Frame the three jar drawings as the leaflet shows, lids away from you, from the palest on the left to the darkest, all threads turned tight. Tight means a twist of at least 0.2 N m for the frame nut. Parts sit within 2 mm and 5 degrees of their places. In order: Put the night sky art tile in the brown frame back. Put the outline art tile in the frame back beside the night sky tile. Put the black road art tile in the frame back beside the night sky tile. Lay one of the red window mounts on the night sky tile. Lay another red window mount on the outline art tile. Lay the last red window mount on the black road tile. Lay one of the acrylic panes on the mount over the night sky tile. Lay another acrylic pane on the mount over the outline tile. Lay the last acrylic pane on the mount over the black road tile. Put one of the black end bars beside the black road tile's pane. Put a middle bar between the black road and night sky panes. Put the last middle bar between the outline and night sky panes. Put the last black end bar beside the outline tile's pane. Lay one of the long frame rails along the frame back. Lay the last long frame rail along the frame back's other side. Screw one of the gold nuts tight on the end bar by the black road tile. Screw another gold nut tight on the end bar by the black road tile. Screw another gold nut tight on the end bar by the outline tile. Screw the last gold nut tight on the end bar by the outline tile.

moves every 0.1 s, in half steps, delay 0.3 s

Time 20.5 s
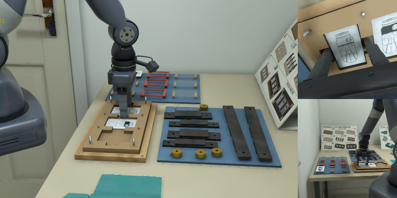C524 R483619495500600500489500401065e448484484

R501452545
R501468575
R501486596
R501496608
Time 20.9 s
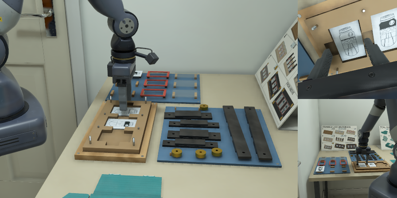C524 R483612497500600500488500401065e442481483

R500498612
R500500612
R501500608
R501500608
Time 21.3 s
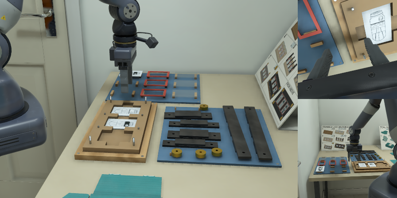C524 R483607520500600499489499401065e439483494

R499500610
R499500610
R501500608
R500502604
